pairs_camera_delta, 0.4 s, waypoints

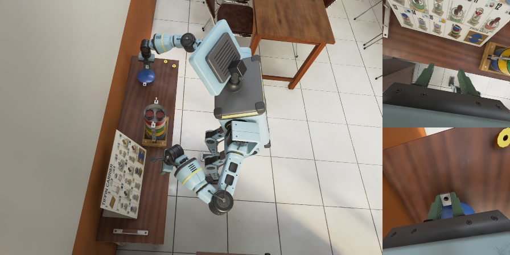R -328 -452 1967, -10 47 88, 99 9 6, 22. L -153 213 1424, -36 43 83, 4 -88 47, 57. Base. Camera 1586, 10 -47 -88

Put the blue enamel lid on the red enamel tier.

R: position x=+28 y=-22 z=-128 rotation rx=-0.3 ry=+0.0 rz=+0.0 grip=-22 | L: position x=+0 y=+0 z=+0 rotation rx=+0.0 ry=+0.1 rz=+0.0 | base forward=+0 left=+0 turn_left=+0.0
